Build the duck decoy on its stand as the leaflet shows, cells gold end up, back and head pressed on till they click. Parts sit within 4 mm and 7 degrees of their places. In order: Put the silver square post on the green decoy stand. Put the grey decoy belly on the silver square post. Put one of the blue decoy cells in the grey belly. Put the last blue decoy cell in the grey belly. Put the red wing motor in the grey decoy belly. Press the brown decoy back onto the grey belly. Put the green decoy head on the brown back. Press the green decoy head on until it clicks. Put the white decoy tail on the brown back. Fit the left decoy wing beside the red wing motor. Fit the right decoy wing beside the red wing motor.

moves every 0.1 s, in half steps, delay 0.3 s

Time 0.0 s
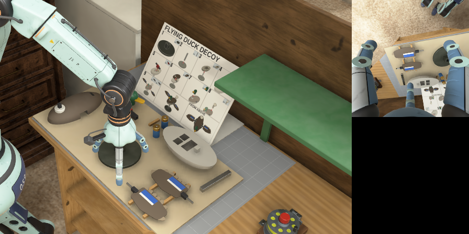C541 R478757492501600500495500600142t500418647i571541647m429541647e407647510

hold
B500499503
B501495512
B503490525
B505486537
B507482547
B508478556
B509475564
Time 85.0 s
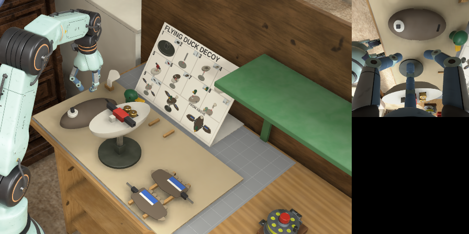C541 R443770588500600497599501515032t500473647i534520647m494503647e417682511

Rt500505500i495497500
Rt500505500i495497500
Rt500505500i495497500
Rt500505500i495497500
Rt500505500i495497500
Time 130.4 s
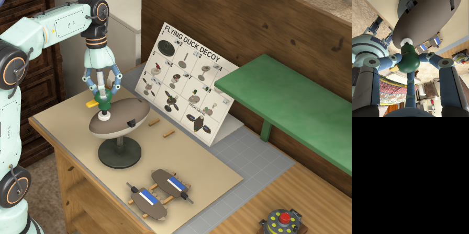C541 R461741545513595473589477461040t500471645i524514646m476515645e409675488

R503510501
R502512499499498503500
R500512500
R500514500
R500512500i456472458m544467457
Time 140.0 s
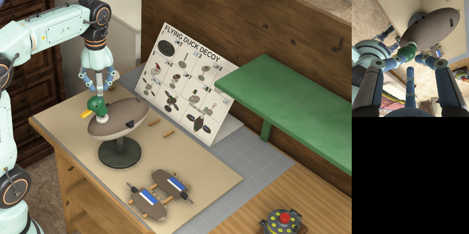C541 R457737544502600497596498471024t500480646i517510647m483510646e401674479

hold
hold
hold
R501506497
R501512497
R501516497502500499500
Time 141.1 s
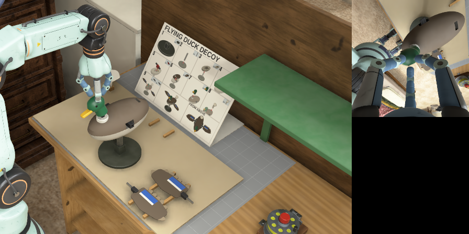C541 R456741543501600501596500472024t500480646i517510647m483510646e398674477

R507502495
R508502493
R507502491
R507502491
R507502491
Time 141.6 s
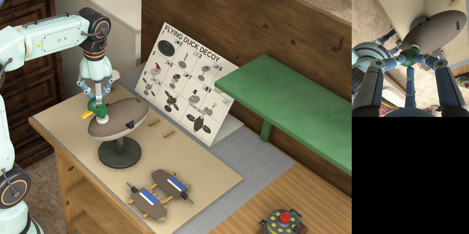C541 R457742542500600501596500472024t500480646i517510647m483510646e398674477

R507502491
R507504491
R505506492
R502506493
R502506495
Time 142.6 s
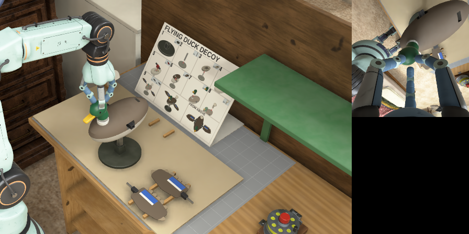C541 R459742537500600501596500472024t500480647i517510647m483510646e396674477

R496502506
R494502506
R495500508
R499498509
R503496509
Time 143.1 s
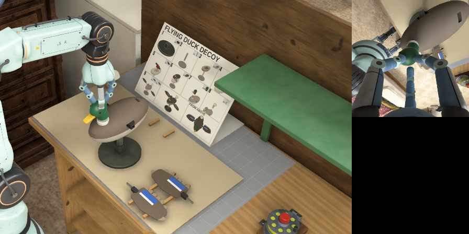C541 R458742538500600501596500472024t500480647i517510647m483510646e396674477

R504496511
R506496511
R506496511t500501499
R506496511
R506496511
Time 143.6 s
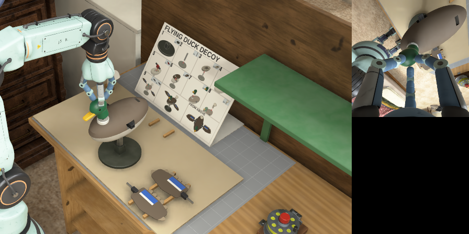C541 R458741541501600501596500472024t500480647i517510647m483510646e398674478

R508496510
R508498510t500499500
R508498510
R507498508
R506500504
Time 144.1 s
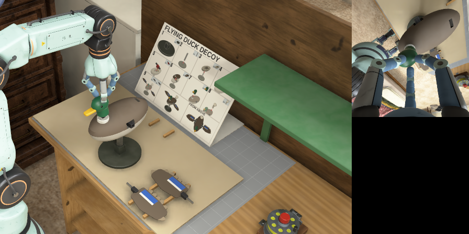C541 R460740543501600501596500472023t500481646i517510647m483510646e401674480

hold
hold
hold
R500496500t500488500i511507500m489506500
R499494498t500481500i517510500m484509500
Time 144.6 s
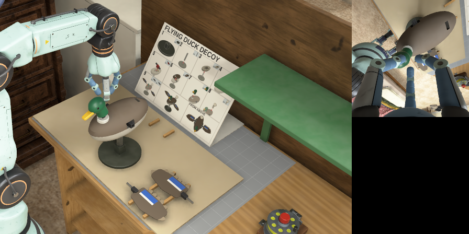C541 R462740545501600501596500472024t500480646i517510647m483510646e402674481

R496492495
R491494493
R485496488
R482500485
R484504485
R488504490
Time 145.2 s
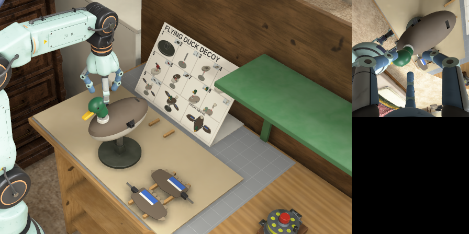C541 R460738543501600501596500472061t500461646i533519647m467519646e400674479

R492510495
R495520498
R499528498
R500532500
R501534502
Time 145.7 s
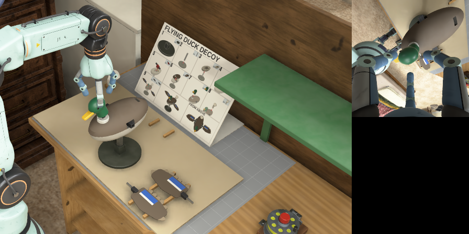C541 R457740541501600501596500472062t500461646i534520647m467519646e397674476

R503532501
R504528501
R508524504
R510522505
R510520505
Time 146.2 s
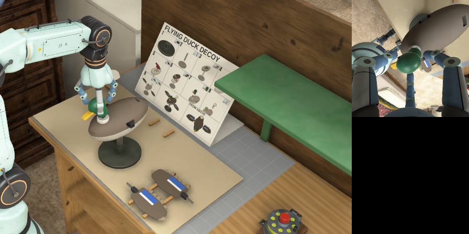C541 R457749541501600501596500472062t500461646i534520647m467519646e398674478

R508514504
R507510502
hold
hold
Rt500504500i496497500m504498500
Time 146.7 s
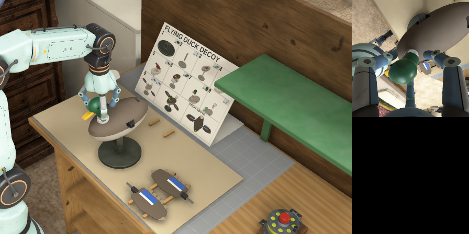C541 R460754542501600501596500472062t500461646i534520647m467519646e400674480

hold
Rt500504500i496497500m504498500
Rt500504500i495498500m504498500
Rt500504500i495498500m504498500
Rt500504500i495498500m504498500
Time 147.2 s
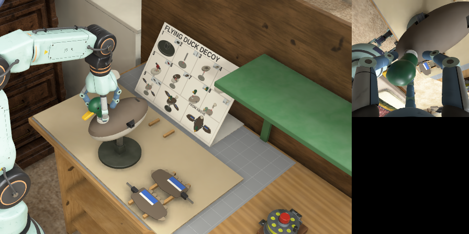C541 R460755542501600501596500472055t500464646i531517647m470518646e400674480

Rt500504500i496497500m504498500
Rt500504500i496497500m504498500
Rt500504500i496497500m504498500
Rt500504500i495498500m504498500
Rt500499500i495498500m499500500
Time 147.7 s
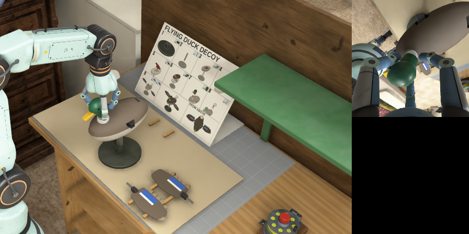C541 R460754542501600501596500472042t500470646i525514647m475515646e400674480

Rt500501500i499499500m501499500
Rt500511496i488492494m513492494
Rt500520492i479488488m524486488
Rt500520492i477487487m524486487
Rt500518492m522486488
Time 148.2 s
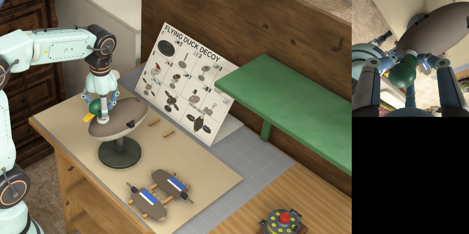C541 R460754542501600501596500472037t500472647i521512647m477514647e400674480

hold
Rm521485488
hold
Rt500521490i475486484m525483484
R501500502499500503500t500526487i470483478m530480479
R501500502496502506500t500526486i469482477m531479478
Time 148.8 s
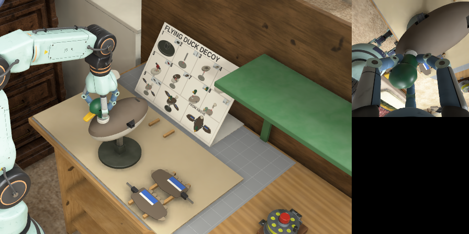C541 R460755542501600501596500472032t500474646i519511646m479513646e400674480

R501500502495502508500t500527486i469482478
R501500504495502510500
R501502504493502511500t500528485i468481476m533478476
R501502504493502511500
R501500504493502509500
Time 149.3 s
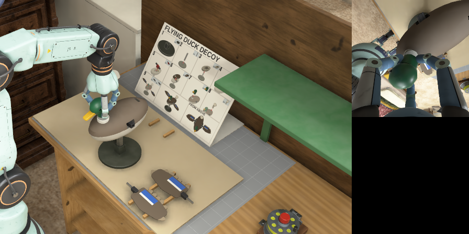C541 R460754542496600498596504471032t500475646i519511646m479513646e403674483

R501500502493502509500
R501502502491502510500
R501500504491504510500
R501500504491504510500
R501502504493502509500
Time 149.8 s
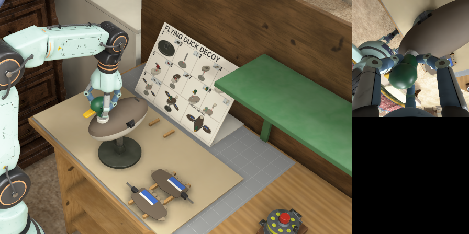C541 R460755543486599492594511468031t500475646i518511646m479513646e409675489

R501502502494502506500
R500500500495500504500
R499500498
R497502497502500499500
R494504496503502497500
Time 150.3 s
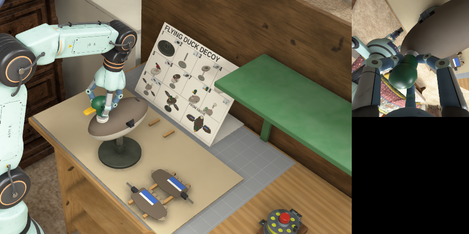C541 R460755543478596485592515465031t500475646i518511646m479513646e413677493

R494506494504500494500
R493508492504500494500
R493508492507500495500
R494510494507500495500m533477475
R494512494504500494500t500530484i466479474m534476473
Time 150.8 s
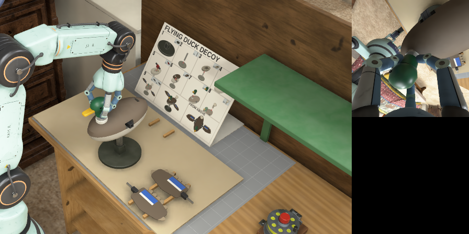C541 R459756542481597487593514465031t500475646i518511646m479513646e410676490

R494512496504500494500t500533480i463478469m538474468
R497512497503500497500t500536477i461476464m541473463
R499510498
Rm541473464
hold
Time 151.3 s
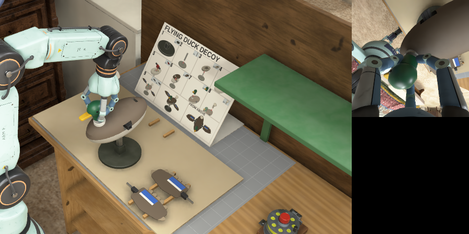C541 R457758541485599492593511466031t500475645i518511645m479513645e406675487

hold
R497506499502500499500t500539473i458474457m544471456
R497510499t500540472i457473455m545471454
R499514498504500501500
R499518498
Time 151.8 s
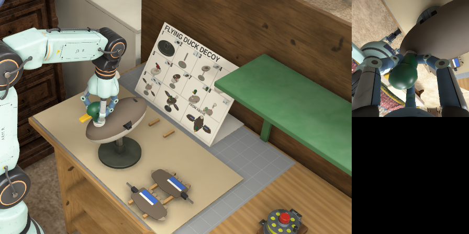C541 R457759540486599493593511466031t500475645i518511645m479513645e406675486

R499522498504500501500
R500526500504500501500
R502526499504498501500i456474454m545473456
R503526501503498501500
R500524500501500502500i457475457
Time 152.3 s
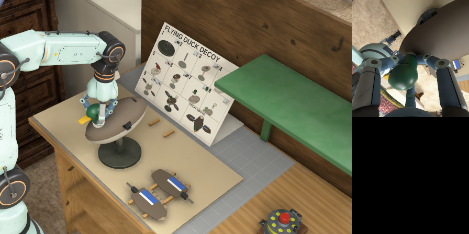C541 R457761540486599497593512466030t500475645i517510644m479512644e405675485

hold
hold
hold
R501512502
R501502504498500505500
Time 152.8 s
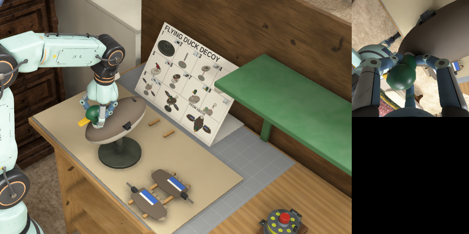C541 R457761540486599499594513467030t500474645i517509643m479511644e404675485

R501494504496498506500
R501490502
R500492500i457475455
hold
Ri456474453m544472456
hold
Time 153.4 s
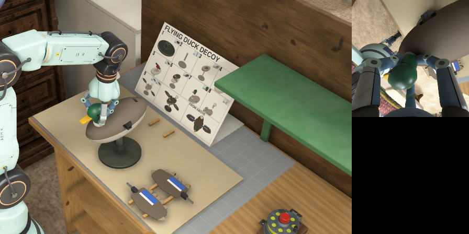C541 R458760541484599497594514468030t500475645i518510645m480513644e406675486

hold
R498498501499500503500
R501500502497502503500
R504498505494502502500
R507498508495502504500
R507498508494502506500
R507496508494500506500
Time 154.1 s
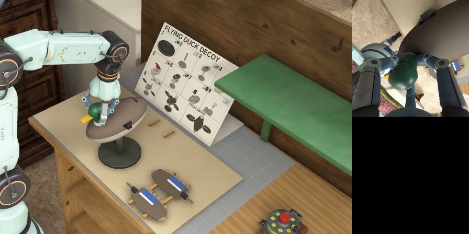C541 R458760541483598496593515466030t500475645i518510645m480513644e407675488

R506496506495500504500
R506498504497500503500t500532482i462479468m537476471
Rt500512495i485491492m515490493
R500500500t500499500i501500500m500500501
Rt500497500i502501500m498501500
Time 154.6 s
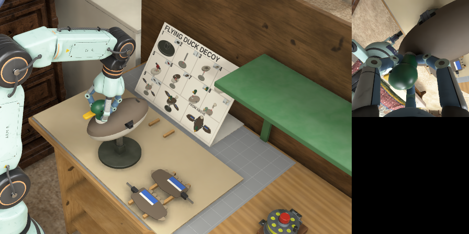C541 R460759543479597491592517465030t500475645i518510645m480513644e412676492

Rt500496500i503502500m497502500
Rt500487500i515509500m488507500
Rt500486501i516510501m487507501
Rt500493501i511507501m491504501
Ri508505502
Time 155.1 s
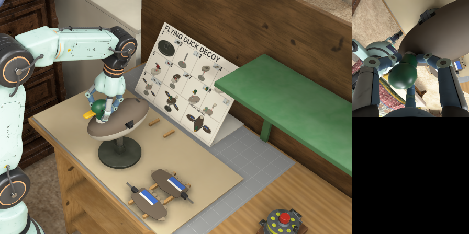C541 R460759543478597491592517465039t500469645i522512645m477515645e412676492

Ri507504502
Ri508505502
Ri509506502
Ri510506502
Ri511506502
Ri511507502
R500500500i512507502
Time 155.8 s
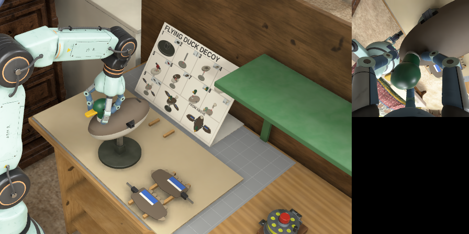C541 R460758543478597491592517465061t500460647i531518645m466520647e412676492

R500496500i512507502
R499488498i512507502
R497480497i510506502
R496470495i503502501
R496458495i494497499
R497450497i492495499
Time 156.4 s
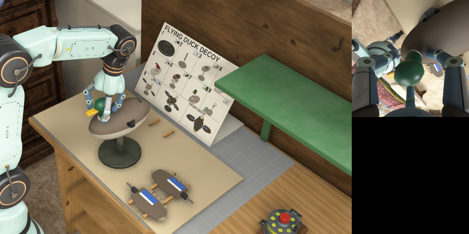C541 R459755542478597491592517465070t500460647i543525648m466520647e411676491

R499446498i493496499
R500454500
R500468500
R500484500
hold
